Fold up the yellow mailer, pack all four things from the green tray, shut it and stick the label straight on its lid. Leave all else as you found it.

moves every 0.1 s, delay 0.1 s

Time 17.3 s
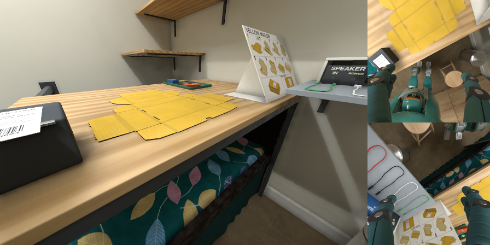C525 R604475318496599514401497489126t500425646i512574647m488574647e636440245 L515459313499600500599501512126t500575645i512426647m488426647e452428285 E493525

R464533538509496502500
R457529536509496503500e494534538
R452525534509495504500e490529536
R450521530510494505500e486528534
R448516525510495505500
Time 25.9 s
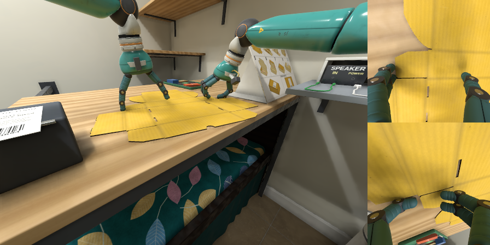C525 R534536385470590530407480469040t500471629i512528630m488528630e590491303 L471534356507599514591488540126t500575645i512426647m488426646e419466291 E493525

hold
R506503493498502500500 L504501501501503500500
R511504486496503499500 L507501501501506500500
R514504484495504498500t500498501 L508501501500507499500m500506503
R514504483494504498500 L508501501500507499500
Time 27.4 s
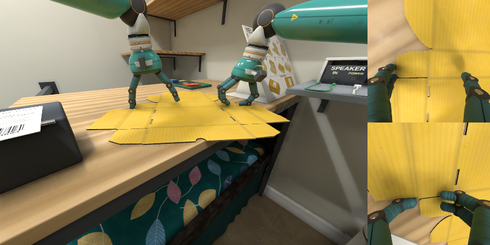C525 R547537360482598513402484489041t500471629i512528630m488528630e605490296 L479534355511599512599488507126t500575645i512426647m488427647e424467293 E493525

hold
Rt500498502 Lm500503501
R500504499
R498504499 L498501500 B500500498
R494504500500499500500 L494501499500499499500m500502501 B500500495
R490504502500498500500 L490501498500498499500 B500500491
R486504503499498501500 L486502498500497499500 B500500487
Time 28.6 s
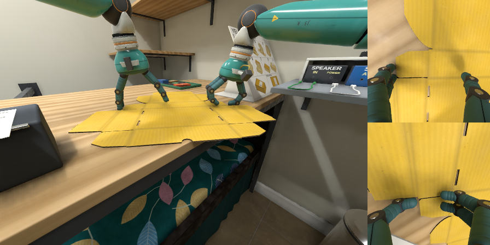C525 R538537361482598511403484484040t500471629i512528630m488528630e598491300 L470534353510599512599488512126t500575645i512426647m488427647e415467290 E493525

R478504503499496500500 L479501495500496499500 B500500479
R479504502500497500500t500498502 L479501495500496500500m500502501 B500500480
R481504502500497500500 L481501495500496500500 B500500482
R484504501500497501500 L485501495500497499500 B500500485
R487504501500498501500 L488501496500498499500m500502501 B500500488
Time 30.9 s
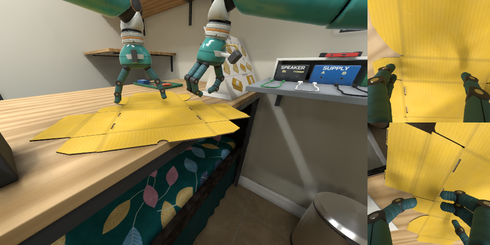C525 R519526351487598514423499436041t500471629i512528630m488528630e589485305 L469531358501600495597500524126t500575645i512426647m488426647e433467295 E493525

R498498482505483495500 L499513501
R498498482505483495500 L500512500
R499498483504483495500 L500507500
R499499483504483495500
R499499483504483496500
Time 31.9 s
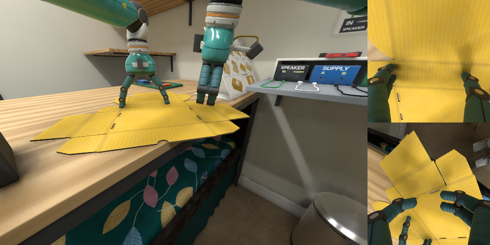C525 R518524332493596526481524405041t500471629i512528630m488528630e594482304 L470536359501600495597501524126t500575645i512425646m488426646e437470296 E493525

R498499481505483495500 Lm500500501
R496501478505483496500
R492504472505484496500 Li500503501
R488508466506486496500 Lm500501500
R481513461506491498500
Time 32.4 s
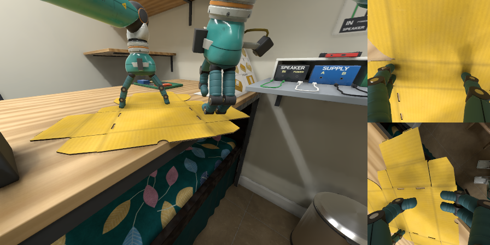C525 R516524320492594533514534407041t500471629i512528630m488528630e594481304 L470536359501600495597501524126t500575645i512425646m488425647e437470296 E493525

R478516461505497500500 Lm500501500
R486511476
hold
Li500503501
R500500501
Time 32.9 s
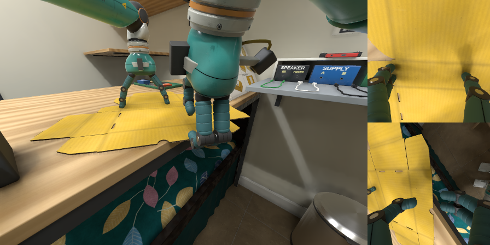C525 R508530305491591540522541411041t500471629i512528630m488528630e584487306 L470536359500600495597501524126t500575645i512426646m488426646e437470296 E493525

R500502501 L500505500
R499511504 L500506500t500499501
R499520507500499501500 L500508500
R499524508 Li500503502
R500523509e505508497 Lm500501501
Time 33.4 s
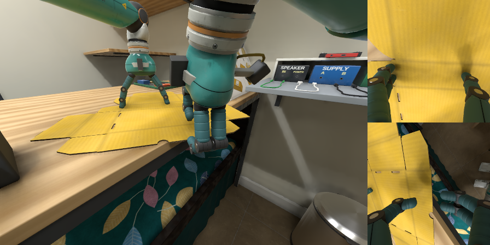C525 R508534306490591539522541411041t500471629i512528630m488528630e585490305 L470536359501600495597501524126t500575646i512425646m488426646e437470296 E493525

R498514511e502502499 Lt500499500i500504502
R497504513 Lm500502501
R497501513
R497499513 Li500505502
R497490513502500500500t500500501
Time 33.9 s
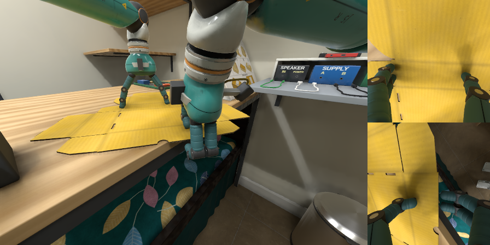C525 R507541312490591539522541411040t500471629i512528630m488528630e586491305 L470536359501600495597501524126t500575645i512425647m488426647e437470296 E493525

R497482513504500501500
R496484518506500502500
R494489524509500503500
R493487527511500503500
R493481528511500502500i500499500m500499500 Li500506501m500502500
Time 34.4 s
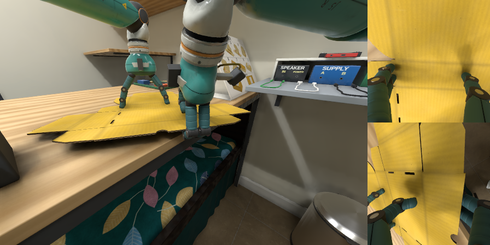C525 R505534321487587548521549416041t500471630i512529631m488529631e586488306 L470536359500600495597501524126t500575645i512425647m488426647e437470296 E493525

R494470525507500502500
R493460525503501501500e496474506
R492457530i500496500m500496500 Li500505502
R491459534i500495499m500494499 Lt500497501
R491466537i500495499m500494499 Lm500501501
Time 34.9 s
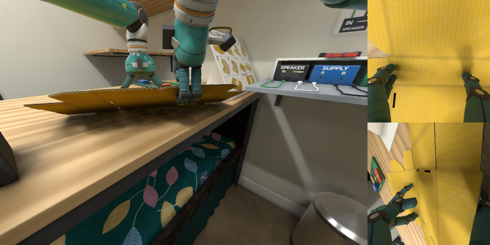C525 R501516334485581557520559421043t500471630i512531631m488531631e584478308 L470536360500600496597501525126t500576645i512426646m488426646e437470296 E493525

R491472538i500496499
R491479536 Lt500496502i500506503
R493487529
R500500501
R508513472500500500500i500499500 Lt500496502
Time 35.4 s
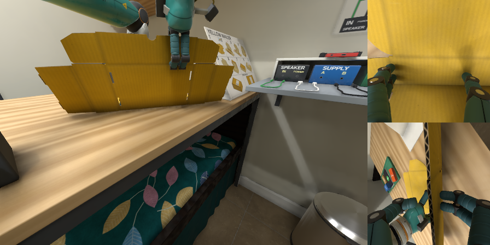C525 R497502353486581556520558421039t500471630i512526630m488527631e577470310 L470536360500600495597501525126t500576645i512426646m488426647e437470296 E493525

R511519459498500500500
R510520459495500499500i500501500e511507497
R509522461492500498500 Lt500496502
R509525463491500498500i500502500m500500499
R509527466490500497500m500501500
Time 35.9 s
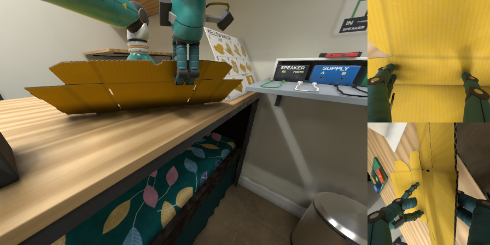C525 R502511333487585551520553418038t500471630i512527630m488526630e583475308 L470536360500600495597501525126t500576645i512426647m488426647e437470296 E493525

R508525471489500497500 Lt500495502
R504516483493500498500m500502501 Lt500495501
R501506495497500499500
Rm500501500
hold
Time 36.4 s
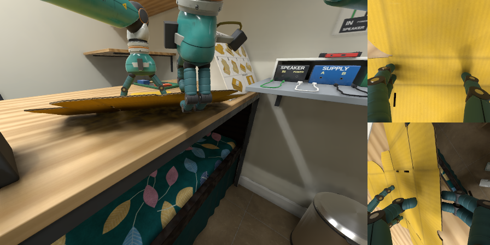C525 R505522321490591540522541411040t500471630i512528630m488528631e584480307 L470536360500600495597501525126t500575645i512425647m488426647e437470296 E493525

Lt500495502i500507502
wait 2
R499501502 Lm500502501
Lt500495503i500507503
hold
Lt500494503
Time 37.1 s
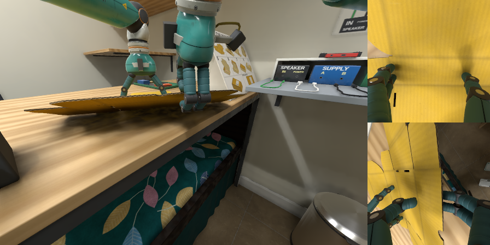C525 R504522321490591539522541411040t500471630i512528630m488528631e584480307 L470536360500600495597501525126t500576645i512426646m488426647e437470296 E493525

Li500507503
L499498497t500490500i500511501m500509500
L499480493500500501500t500487500i500513500m500512500
L498468487503500501500i500510499m500510499
R500499499 L497469479506501502500t500493499i500508499m500510499
L496478472507501502500t500494499i500508499m500509499
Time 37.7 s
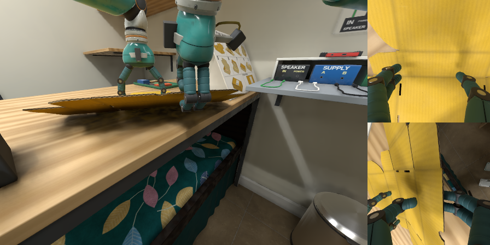C525 R504521321490591539522541411040t500471630i512528630m488528631e584480307 L470528356499600497597501525108t500563646i512439647m488438647e431464294 E493525

L496487468509500503500t500494500i500504500m500505500
L495498466511500504500t500495500i500504500m500504500
L495509470510500504500t500492502i500510501m500511501
R500502499 L497517477508500503500t500501500i500502500m500502500
R499509496 L500521486505501502500t500499500i500502500m500502500
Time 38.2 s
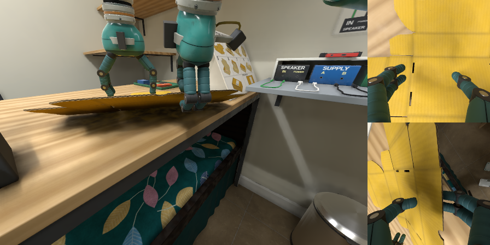C525 R505521321490591539522541411040t500471630i512528630m488528631e584480307 L467523340493598516597503524090t500555646i512447647m488448647e411457287 E493525

R498516493 L500522493503501501500t500501499i500497500m500496500
R498520492 L501520497i500498500e500506501
R498520491 L501518498501500500500
R498519491 L500519499
R498517492 L499519499
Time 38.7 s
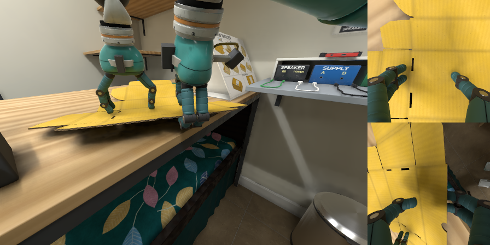C525 R504530318490591539522541411041t500471630i512529631m488529631e583485307 L467533336491597523597503524089t500554646i512448647m488447646e409459286 E493525

R498510495 L499516500
R499502499i500498499m500498499 Lt500501500
hold
Lt500502500m500502501
R499498502m500497498
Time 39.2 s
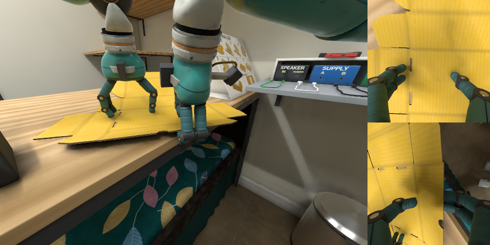C525 R503535315490591540522541412041t500471630i512529631m488529631e582488306 L468535336491597523597503524089t500553645i512448647m488445646e409461287 E493525

R498494509499499500500i500497499 L498510500m500503501
R497489517498498500500i500497498 Lt500503500
R495483525494499498500m500496498e496482504 L498509500
R492481531489500497500i500496498 Lm500503502
R489486535486500497500m500495498
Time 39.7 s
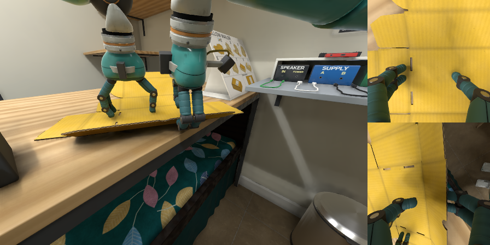C525 R502530323491594533525534409042t500471630i512529631m488530631e582485307 L467535337491597523597503525091t500556645i512448647m488447646e409461287 E493525

R489496536485500496500
R490505534487500496500m500494498 Lt500499500
R491513528489500497500 Lm500505501
R493518522491500498500 Lt500498501
R495515516494501499500i500501501 Lm500507501
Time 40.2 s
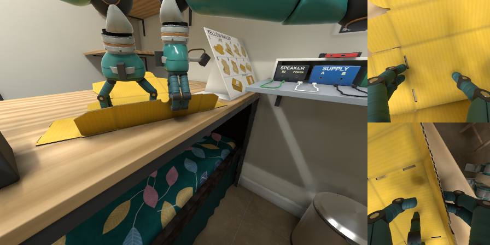C525 R498532338497600509527509404040t500471630i512526629m488530630e571481310 L467535337490597524597504524093t500556645i512448647m488444647e409461287 E493525

R500493502501501500500m500493499
R503468488506500501500i500502501m500492499 Lt500498501m500508501
R505455480506500502500m500491498 Lm500509501
R509455480503502502500 Lm500510501
R524469493502506504500 Lt500497500
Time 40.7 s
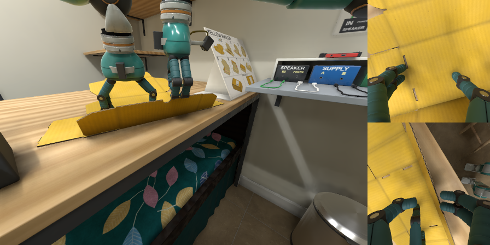C525 R499520334495599513526514405039t500471630i512528630m488525630e572477310 L467535337491597524597503524093t500556646i512448647m488444646e409461287 E493525

R539484509502510508500m500502500 Lm500510501
R548494520502512510500m500505501 Lt500496500m500511501
R549498524503513511500 Lt500495500
R549500525503514511500
R546500523503513510500 Lt500495501m500513502
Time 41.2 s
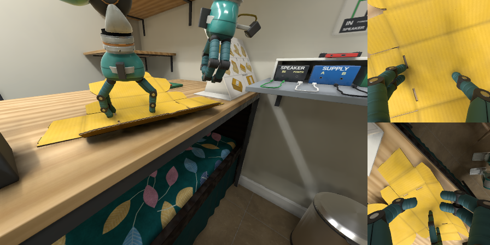C525 R521513341482596521503522402040t500471630i512528630m488527630e596475304 L467535337491597524597503524092t500555645i512448647m488444646e409461287 E493525

R528500514502508506500
R509500505 Lm500514502
Lt500495501
Lm500515501
Rm500501501
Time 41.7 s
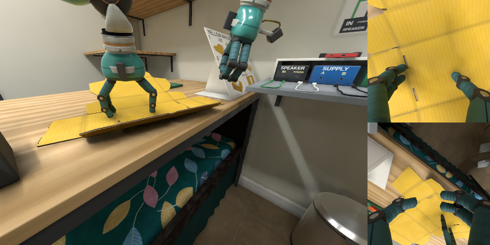C525 R531513346477594525492524403040t500471630i512528630m488528630e608476297 L467535337491597524597503524092t500555646i512448647m488445647e409461287 E493525

Rt500490505i500510506m500510506 Lm500515501
Rt500467510i500534512m500534512 Lm500515501
Rt500443503i500559504m500559504
Rt500442492i500561492m500561492 Lt500494501m500515501
Rt500460488i500540488m500540488
Rt500480489m500519490 Lm500516501
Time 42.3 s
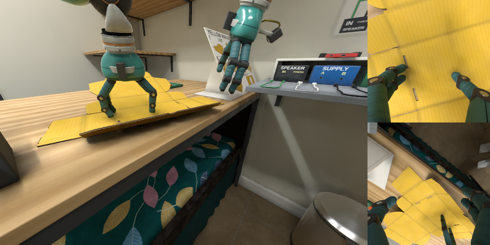C525 R531513346478594525492524403126t500419637i512582639m488582639e608476297 L467535337491597524597503524091t500555646i512448647m488446646e409461287 E493525

Rt500491494i500507495m500507495 Lt500493500
Rt500496497
hold
Rt500503503i500498502m500498502 Lm500516501
Rt500512511i500489509m500489509 L500510498499500500500
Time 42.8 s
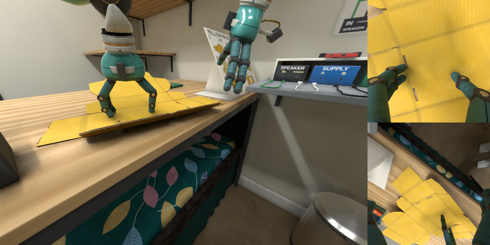C525 R531513346478594525492524403126t500398626i512601629m488601630e608476297 L467535337491597524597503524089t500554645i512448647m488446646e409461287 E493525

Rt500521516i500479514m500479514
Rt500523516i500476515m500476515
hold
Lm500516501
Lt500495501
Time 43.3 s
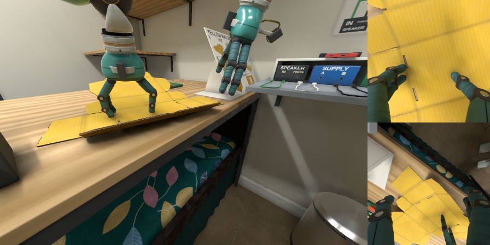C525 R531513346478594525492524403126t500423644i512577646m488576646e608476297 L467535337491597524597504524089t500553645i512448647m488447646e409461287 E493525

hold
R499501502t500505500i500495500m500495500
R496502506499504502500t500512500i500487500m500488500 Lt500495501
R494503511498508504500t500511500
R493503513497510505500t500510499i500490499m500490499
R492503513497511505500t500507499i500490499m500490499
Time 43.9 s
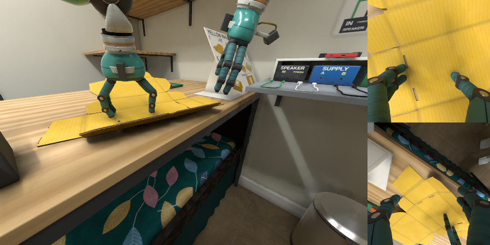C525 R530513348476594525485522404112t500435646i512563647m488564647e606477298 L467535337491597524597503524089t500554646i512448647m488447647e409461287 E493525

R492503513497510504500t500506500i500489500m500489500 Lt500496501
R493503513498510504500t500506500i500488500m500488500
R493504513498510505500t500506500i500487497m500488498 Lt500496500
R492504513497510505500t500508500i500488493m500488494 Lm500514501
R492503513497510505500t500508500i500487487m500487488
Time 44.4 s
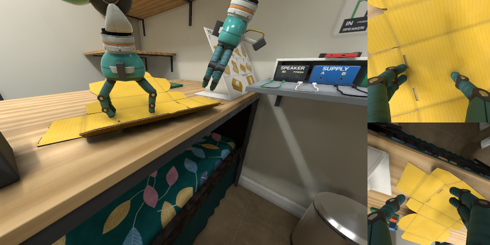C525 R525515355473593525465515408085t500445645i512547646m488547646e601479301 L467535337491597524597503524089t500554646i512448647m488448647e409461287 E493525

R492503512498510505500t500509499i500488487m500487486
R493504512498510504500t500509495i500490491m500489490
R493504513497510504500t500509492i500497496m500497495 Lm500513501
R492503513497510505500t500510488i500498499m500498499
R493503513497510505500t500512489
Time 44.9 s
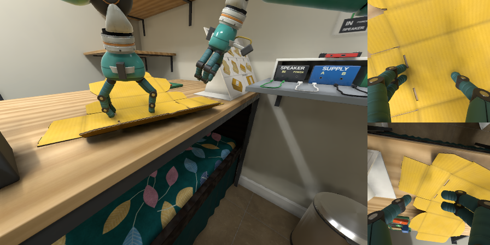C525 R521516362469592525447506416054t500459641i512529631m488529631e596482303 L467535337490597524597504524089t500554645i512448647m488448647e409461287 E493525

R493503512497510505500t500509495i500498499m500497499
R493504512498510504500t500506503i500492498m500492498
R492504513498510504500t500496503i500499500m500499500
R492503513498510505500t500499497 Lt500496501m500512501
R492503512497510505500t500500495
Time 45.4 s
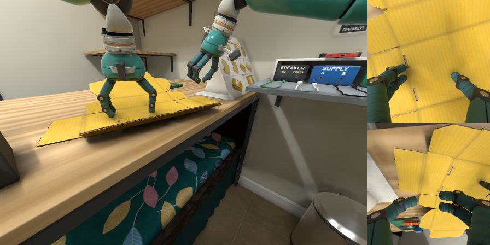C525 R517518368466590527431496427038t500470635i512525630m488525630e591483305 L467535337490597524597504524089t500554645i512448647m488448647e409461287 E493525

R493504513497510504500t500502496m500502500
R492504513498510504500t500502499i500497499m500497499
R492504514498510505500i500501500m500501500 Lt500497500
R490505516497510505500t500501500 Lm500511501
R489507518497510504500
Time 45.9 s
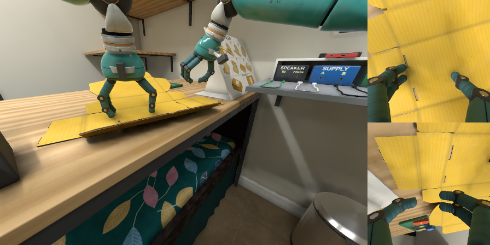C525 R513519374464589529420487441039t500471630i512526630m488526630e584485306 L467535337491597524597504524089t500554646i512448647m488448647e409461287 E493525

R487510520498508503500
R486511522499506503500
R484513525500504502500
R485513524500502501500
R491508515 Lm500510501
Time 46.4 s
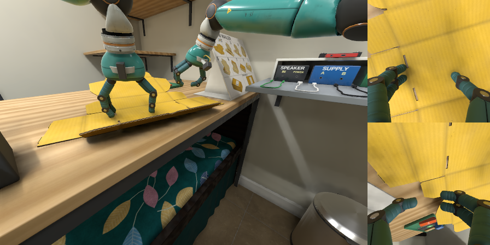C525 R505525387462587531414478455040t500471630i512528630m488528631e570485309 L467535337490597524597504524089t500554645i512448647m488448647e409461287 E493525

R497503505
Lt500497501
hold
hold
hold
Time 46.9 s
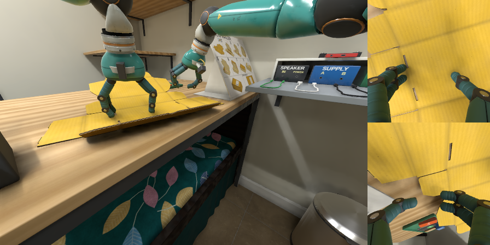C525 R502526390462587531413478455040t500471630i512528630m488528631e564484310 L467535337490597524597504524089t500554645i512448647m488448647e409461287 E493525

R501502501 Lm500509501
hold
hold
hold
R500511501 Lt500498500
R500521501
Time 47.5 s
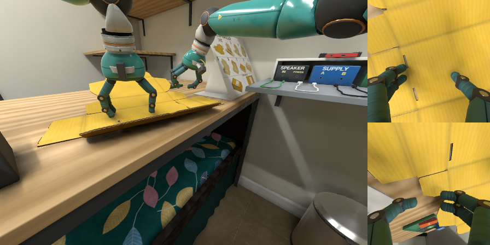C525 R503527390462587531413478455040t500471630i512528630m488528631e565484309 L467535337491597524597504524089t500554646i512448647m488448647e409461287 E493525

R500522501
R499516501 Lm500508501
R500513501
R500510501
R500506501 Lt500499501
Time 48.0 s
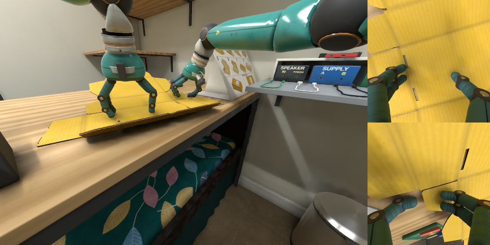C525 R503536390462587531413478455040t500471630i512528630m488528631e564488309 L467535337490597524597504524089t500554645i512448647m488448647e409461287 E493525

hold
Rt500499500
Lm500507501
R500504499 L500509499
R501504495i500499501 L500508499t500499500
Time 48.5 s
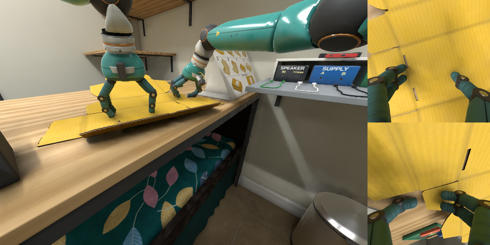C525 R503537391462587531413478455040t500471629i512528630m488528631e563489309 L467535337491597524597503524089t500554646i512448647m488448647e409461287 E493525

R504504489499501499500t500499501 L500506499
R509504485497502498500i500500501 L500505498
R514503483495503498500 Lm500506501
R516503482494504498500
R517504481494504498500 Lm500505501
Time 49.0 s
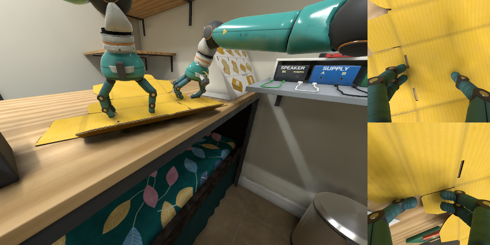C525 R507537384465589529412479458040t500471629i512528631m488528631e571490308 L467535336491597523597504524088t500554646i512448647m488449647e409461287 E493525

R516504481494504498500t500499501i500500499 Lm500504501
R515504480494504498500
R515504480494504498500 Lm500503501
R514504480494505497500
R513504479493505497500 Lt500499500
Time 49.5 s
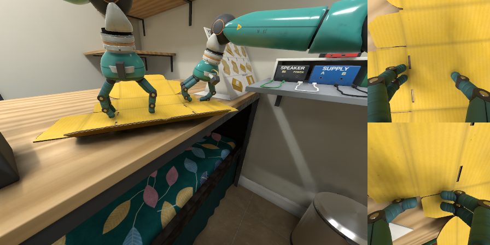C525 R515537373471593523408480467040t500471629i512528630m488528631e582491306 L467535336491597523597504524088t500554646i512448647m488449647e409461287 E493525

R512503480494504498500 Lt500500499m500502500
R508503487496502499500 Lt500501500m500502500
hold
Rt500498502 Lm500501500
R501503499
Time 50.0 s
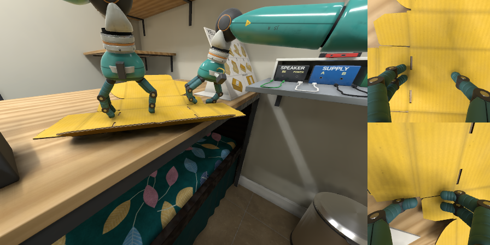C525 R519537367475595519406481472040t500471629i512528630m488528631e587491304 L467535336491597523597504524088t500554645i512448647m488449647e409461287 E493525

R501500499 Lm500500501
R501485499 L501507497497500500500
R501469498500498500500 L501509493496500499500m500499501
R500469494502492498500t500500499 L501512490495500499500m500499500
R499480487503487495500 L501513489494500499500
